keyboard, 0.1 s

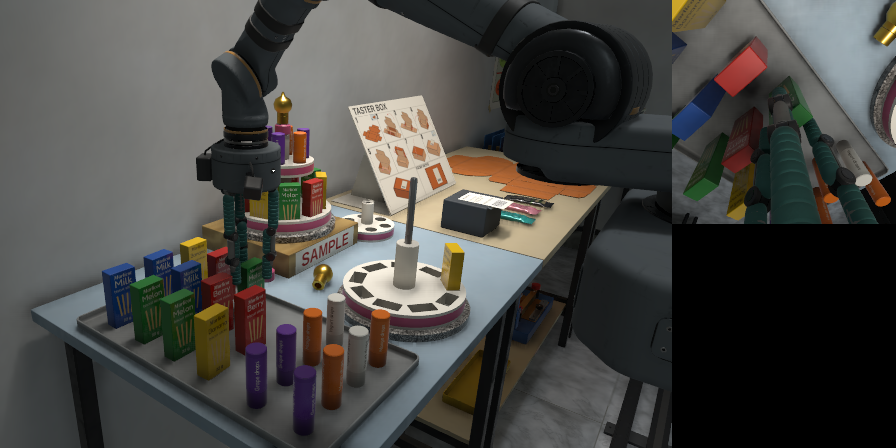R -124 359 760, 0 100 0, 54 0 84, 42. Base. Camera 447, 1 34 94, 100 -4 0

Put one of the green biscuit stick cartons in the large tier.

> f1
